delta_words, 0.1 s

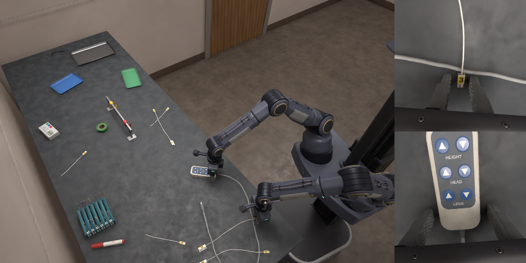R 80 1223 772, 0 100 0, 15 0 99, 78. L 268 1224 542, 0 100 0, -22 0 98, 26. Base. Camera 1239, 0 76 65, 100 0 0

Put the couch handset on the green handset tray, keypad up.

R up 1 L down 5 tipaway 0 B500500500
